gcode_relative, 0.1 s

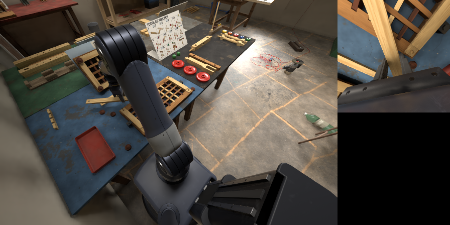R 540 -66 90, 0 -1 -100, -77 64 -1, 32. Base. Head -46 56. Camera -9 101 664, 39 -41 -83, -72 -69 0

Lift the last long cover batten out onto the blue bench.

G91 G1 X5.5 Y25.9 Z0.2 A0.0 B-0.1 C-6.4 S17.6
